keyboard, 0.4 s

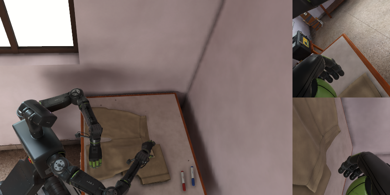R 231 1550 811, 59 79 17, -19 -6 98, 52, tips 15 13 124, 21 81 125, 4 80 125, -12 81 121, -28 82 109. L -141 1518 703, -1 100 -1, -10 1 100, 53, tips 15 -13 124, 21 -81 125, 4 -81 125, -13 -81 122, -27 -83 109. Base. Camera 1673, 10 77 63, 99 -13 0

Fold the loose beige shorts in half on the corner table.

R> d13 f19 w10 L> a9 f50 s37 e3
